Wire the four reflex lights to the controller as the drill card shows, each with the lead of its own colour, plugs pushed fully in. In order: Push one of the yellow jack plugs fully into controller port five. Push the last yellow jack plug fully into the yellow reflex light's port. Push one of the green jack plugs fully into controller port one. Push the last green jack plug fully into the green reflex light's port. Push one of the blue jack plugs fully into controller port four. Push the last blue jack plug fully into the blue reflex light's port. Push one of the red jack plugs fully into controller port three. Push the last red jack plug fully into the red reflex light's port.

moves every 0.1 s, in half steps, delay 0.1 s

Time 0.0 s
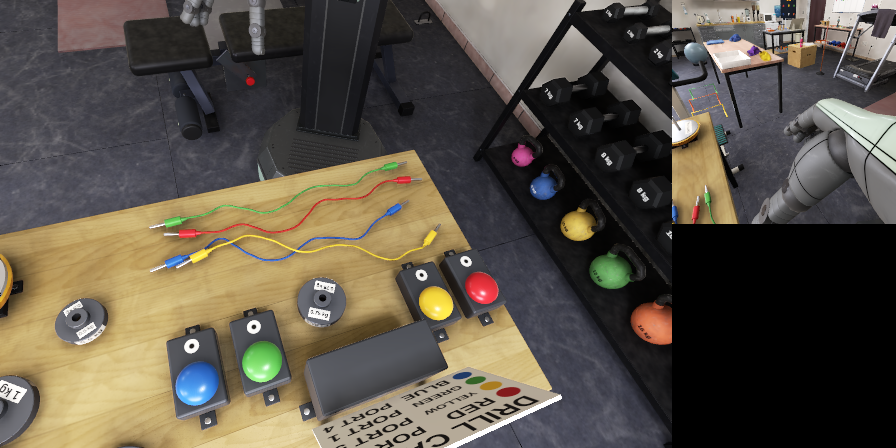C558 R462602399474582449412501547115t519487648i527625649m505626650r484626645e515614480

hold
B505500500
B516500500
B530500500
B540500501
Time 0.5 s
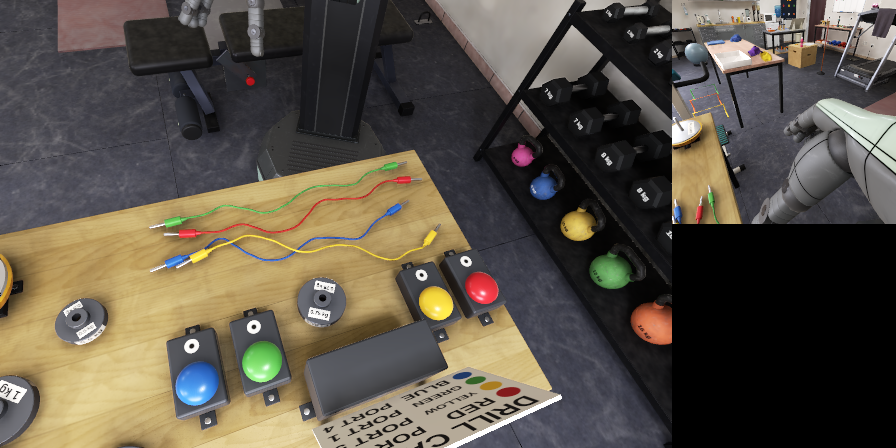C558 R462601395474582449412501547115t519487648i527625649m505626650r484626645e515614477

B543500501
B539500501
B530500500
B515500500
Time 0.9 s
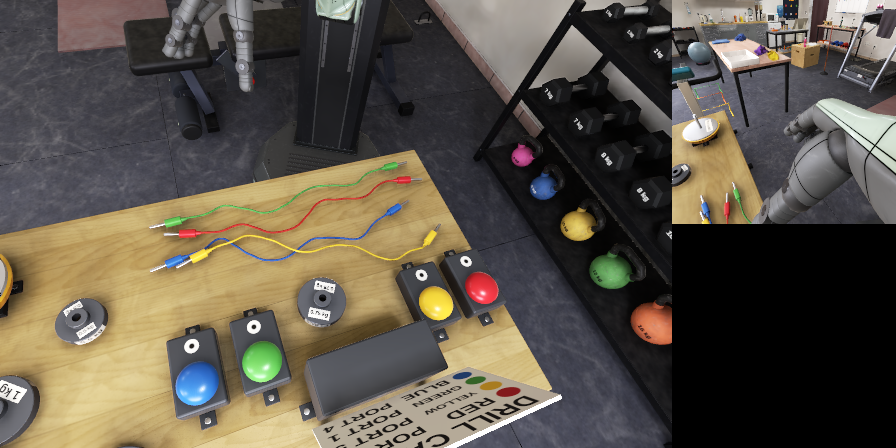C558 R460602374474582450412501547115t519487648i527625649m505626650r484626645e513614456

hold
hold
R501500504 B500500500
R500510498e500508500
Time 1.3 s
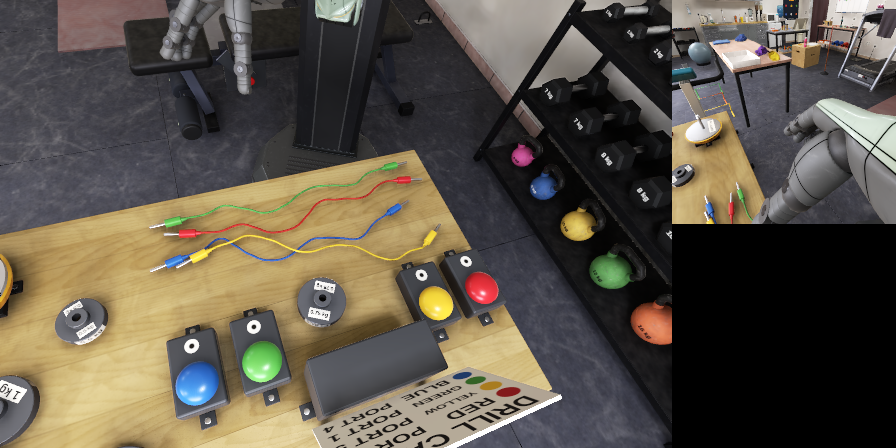C558 R460602375474582449412501547115t519487648i527625649m505626650r484626645e513614456

R499524494e500522498
R500534498e500534498
R500542502e500540502
R501548504e501542506
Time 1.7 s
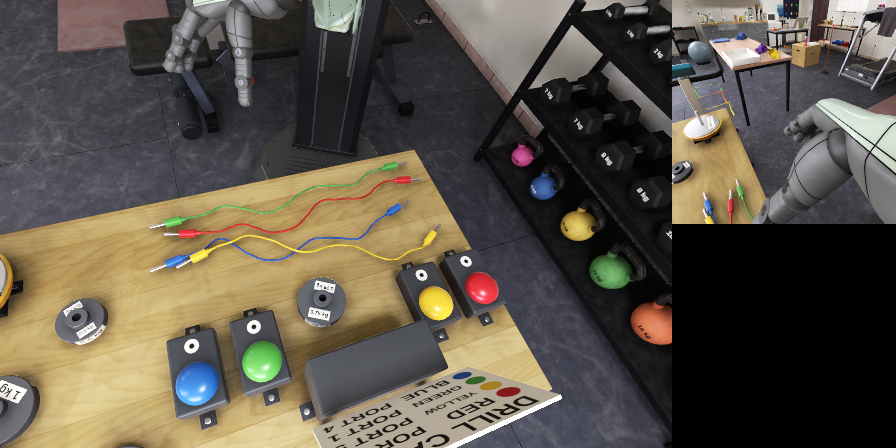C558 R459608374474582449412501547115t519487648i527625649m505626650r484626645e513619456

R500548500e501542506
R500544498e500540500
R500540500e500540498
R500538502e500540498
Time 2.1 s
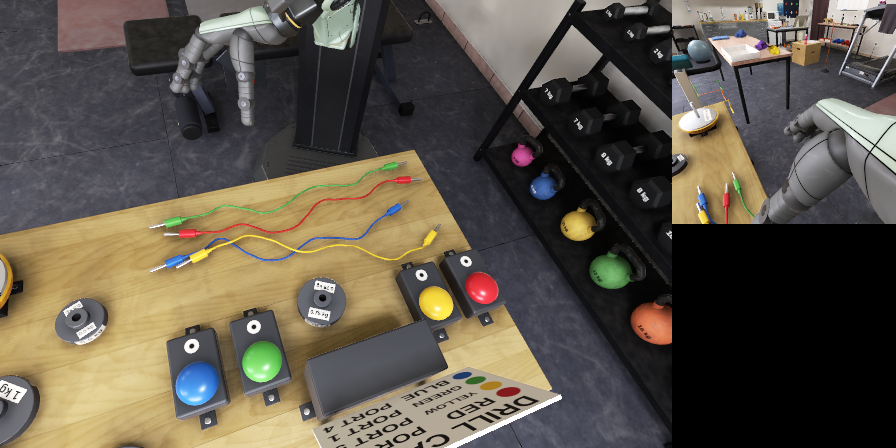C558 R459619374474582449412501547115t519487648i527625649m505626650r484626645e513628457

R500538500e500540498
R500540500e500540500
R500540500e500540498
R500540500e500540498
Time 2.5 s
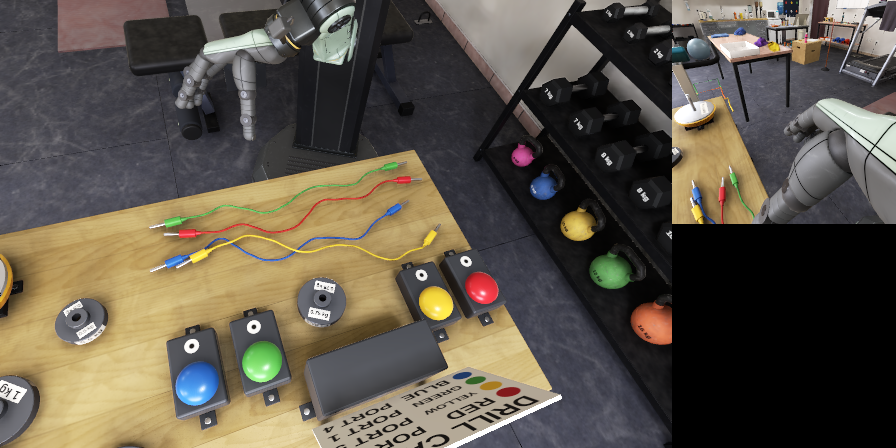C558 R459628374474582449412501547115t519487648i527625649m505626650r484626645e513637457

R500538500e500540498
R500538500e500540498
R500532500e499538494
R500520500e499530492
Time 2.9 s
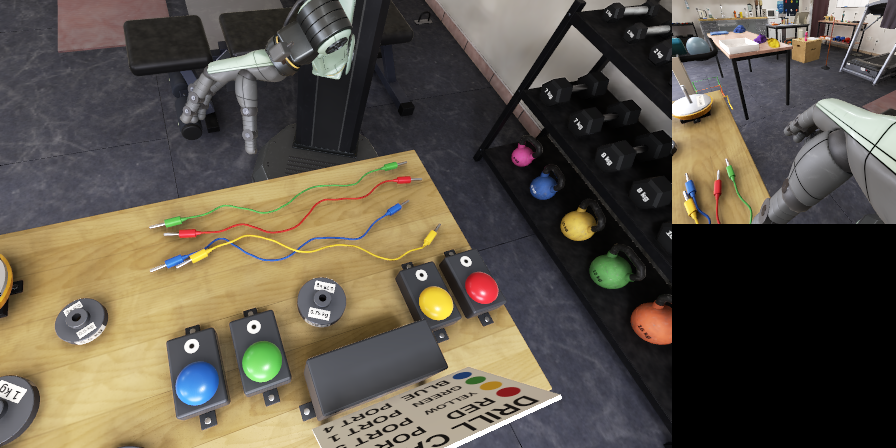C558 R459636374474582449412501547115t519487648i527625649m505626650r484626645e513646456

R500508500
hold
hold
hold
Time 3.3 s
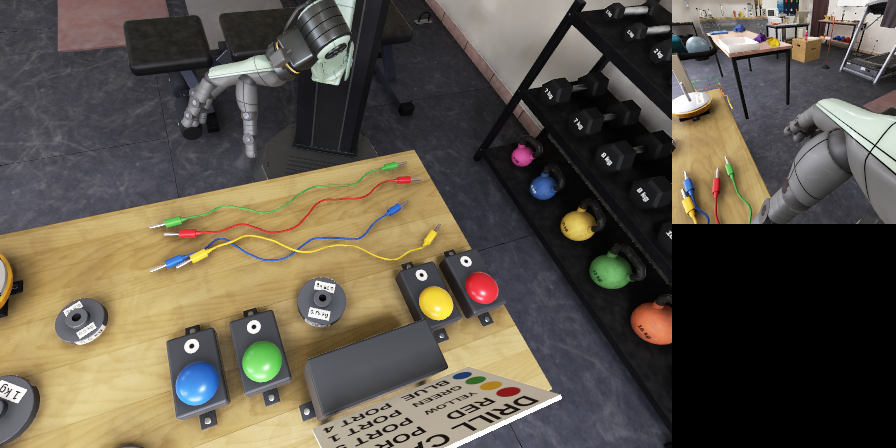C558 R459638374474582449412501547115t519487648i527625649m505626650r484626645e512650455

hold
Rm500498500
Ri497500500m500477498r500488501
Ri495500500m501448482r500451492
Ri493500499m502436455r502430465
Rm502453450r503440438
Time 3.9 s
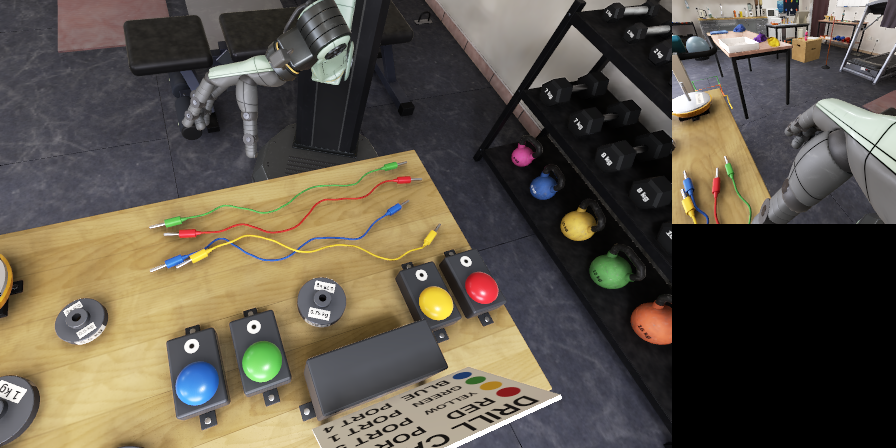C558 R459638374474582449412501547106t519487648i525625649m505599646r484607646e513650455

Rm502480464r504472445
Rm501495486
Rm500498492r500500491
Ri500501500m500500494
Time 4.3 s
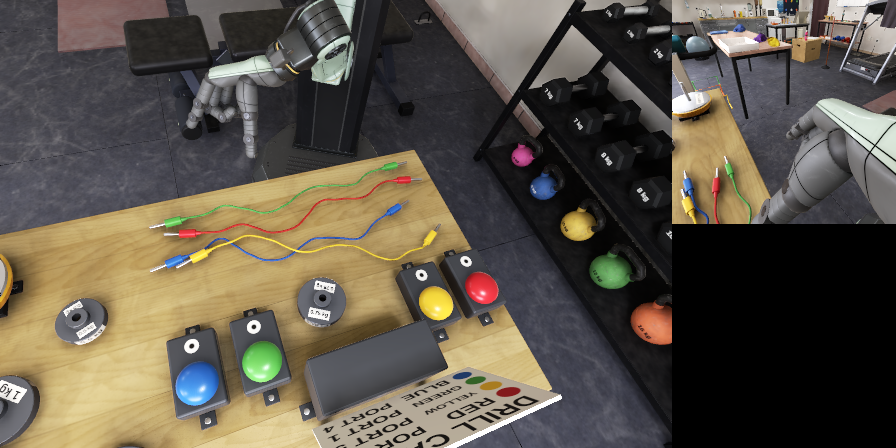C558 R459638374474582449412501547081t520487647i520621650m508553595r487548581e513650455

R506500497500494502500t500503501i500497500
R515500494503486504500t500507501i500494500
R527500490503480504500t500510501i500491500
R535500487505472505500t500511500i500490500
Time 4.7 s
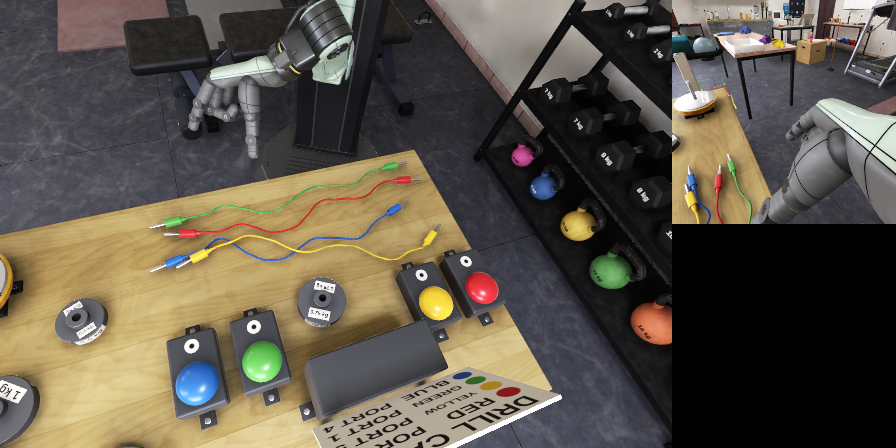C558 R461638373475582449409499542076t520490648i520617650m508553590r487548580e513650457

R540502485505466507500t500510500i500490500
R540502483503464508500t500510500i500489500
R540502483505464507500t500511500i500489500
R540500483505464507500t500511500i500489500
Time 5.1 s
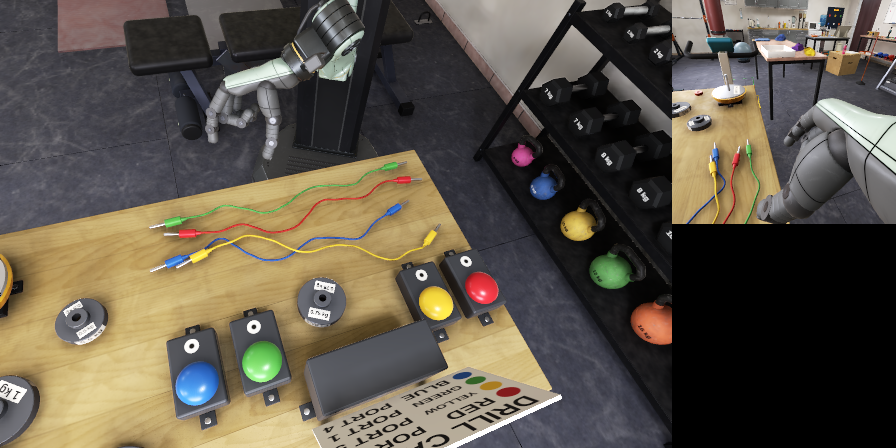C558 R470638370484583447402493519056t520504649i520604650m508553589r487548580e515652462

R540500483503464508500t500511500i500489500
R542500482503464508500t500510500i500489500
R542500482505464507500t500510500i500489500
R540502481505464507500t499510500i500489500
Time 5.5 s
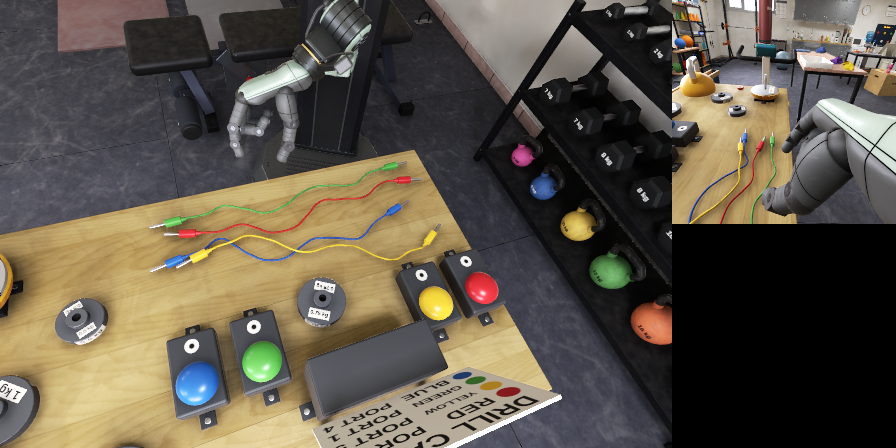C558 R481638365495585447402486488033t520518649i520588650m508553589r487548580e516653468

R540500481503464508500t500510500i500495500
R540500483503464508500t500510500i500495500
R540500483505464507500t501500500
R542502480505464507500t501507498i502488497m500500498r500500498
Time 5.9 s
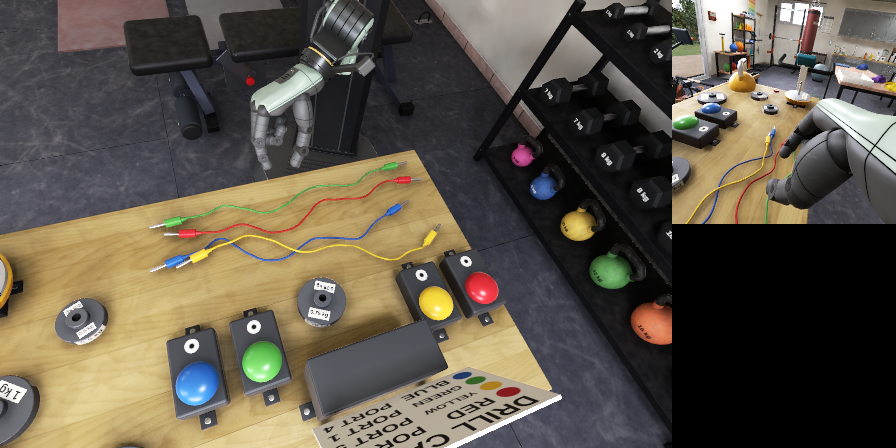C558 R490639361503587450410481460017t520530649i520580650m508553589r487548580e516653470

R542502480505464505500t500501500i500498500m500500501r500500499
R540504481503466506500t500504500m500500501
R540504481503464508500t499502501r500500501
R542504482505464507500t500509498i501492498m500500498r500500499
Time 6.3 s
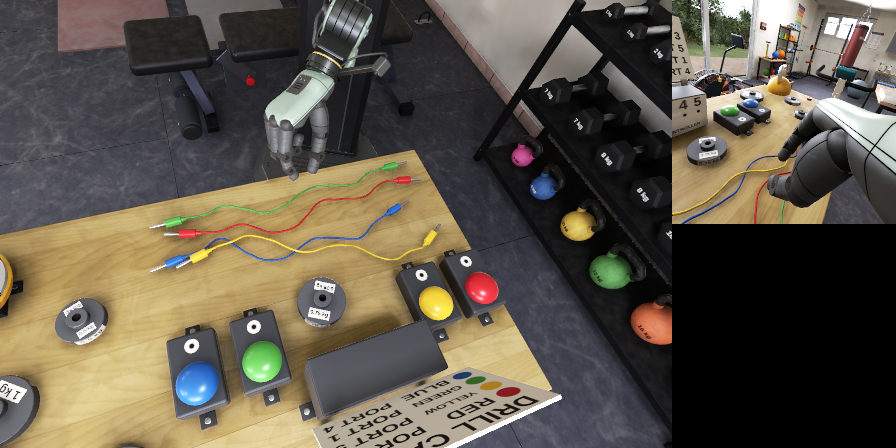C558 R499639357510589455423478440013t520532648i521576650m508553589r487548579e516653469

R542504480505464507500t500501500i500501500m500499500r500500501
R542506480505464507500t500499500i500502500m500500501
R542508480505464507500m500500501r500500501
R542508480505464505500
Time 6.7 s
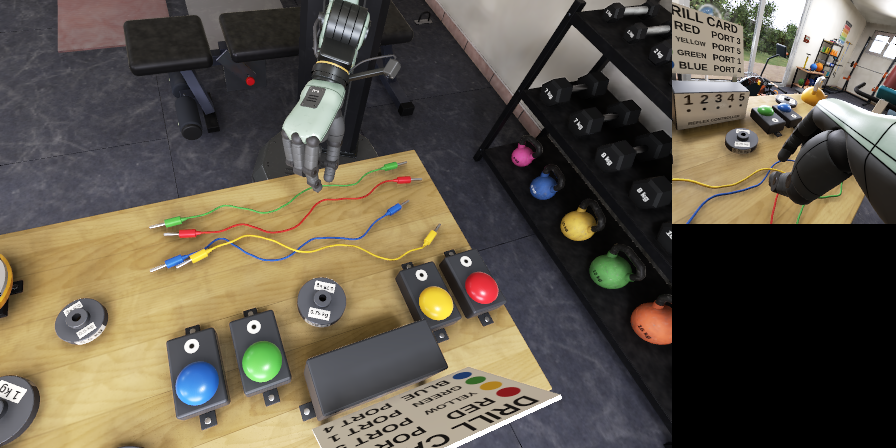C558 R509640353516591463445477420009t520536648i521576650m508552589r487548580e516653466

R542508480505464505500
R542508480505464507500
R542510480505464507500
R542510480503466506500
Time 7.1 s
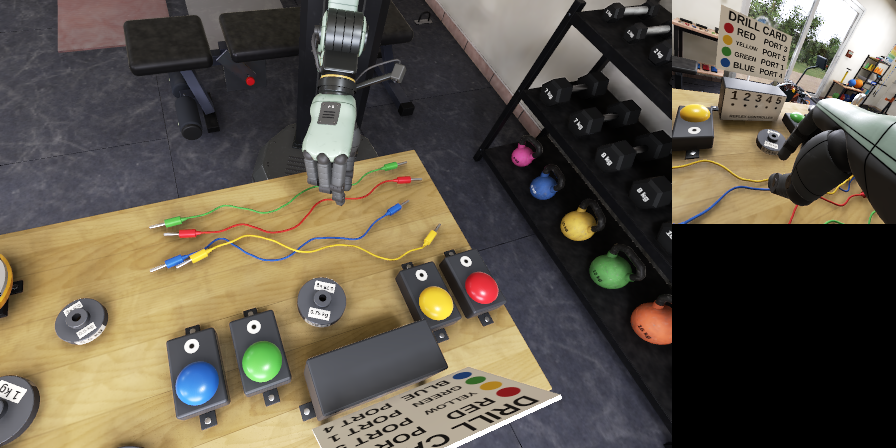C558 R518643349520594471470478407011t520535648i521577650m508552590r487548580e515652461

R544512480505466505500
R544512480505464507500
R542514480505464507500
R544514480505464507500
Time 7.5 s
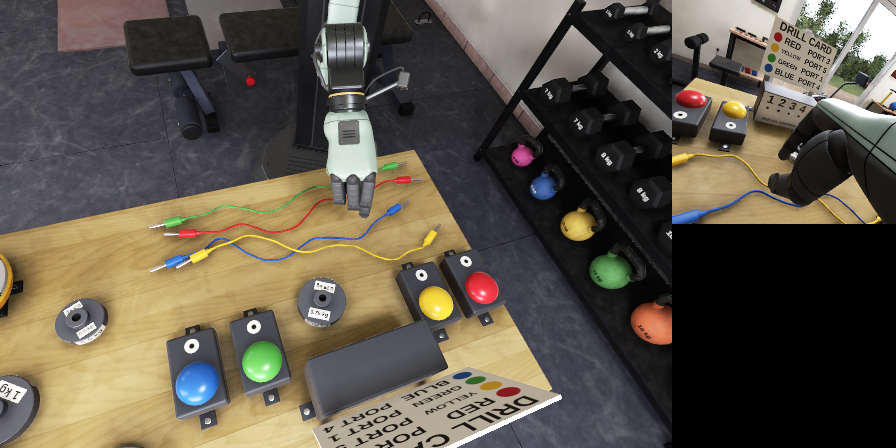C558 R528645345521596481498480402011t520535648i521577650m508552590r487548580e515650454

R543514478505464507500
R544514480505466507500
R544514480505466505500
R544514480503464506500
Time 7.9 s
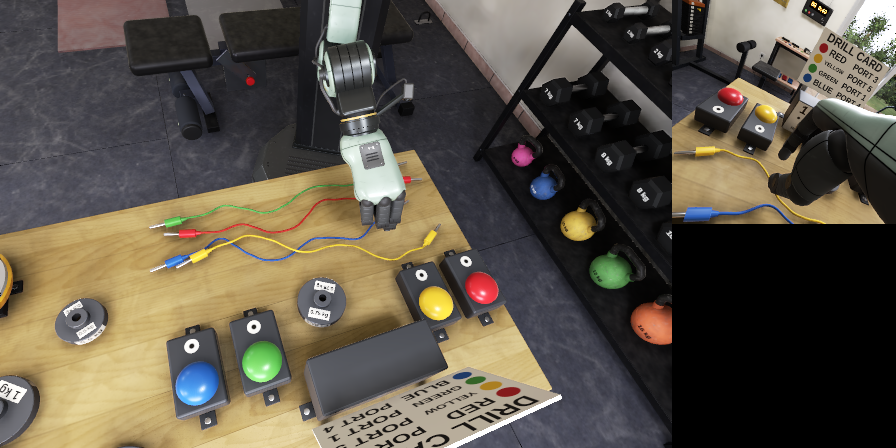C558 R538649341518598490526486405011t520535648i521577650m508552590r487548580e516646445

R544514480503464508500
R544514480505464507500
R544514480505466507500
R544514480505466507500
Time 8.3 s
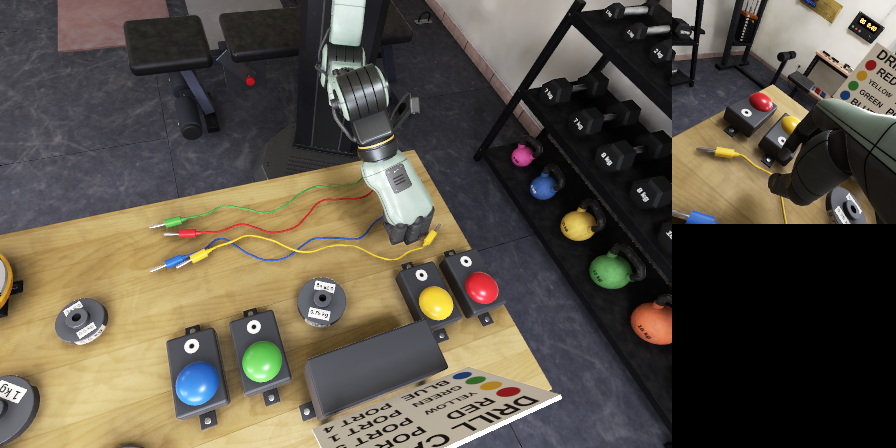C558 R548652337514599498553491415011t520535648i521577650m508552590r487548580e518641435

R544514482505466507500
R540512483503468506500
R533510488503474506500
R525508491503480504500
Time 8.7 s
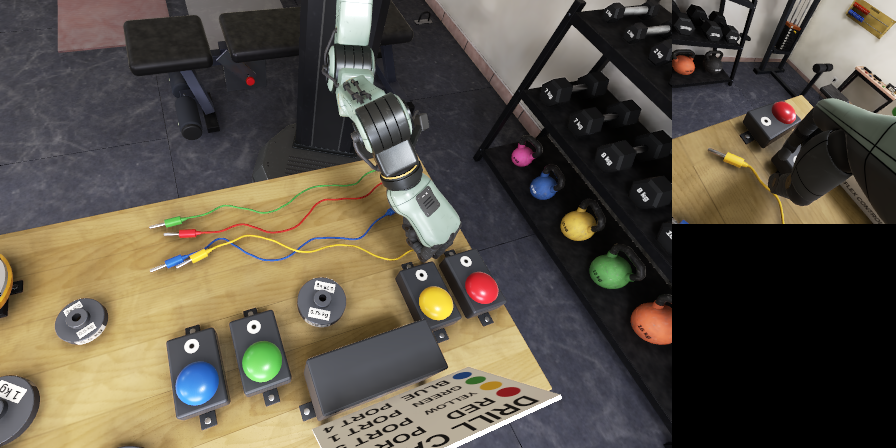C558 R557655333508600505573498432011t520535648i521577650m508552590r487548580e521635425

R515504494
R504500497500496500500
hold
hold
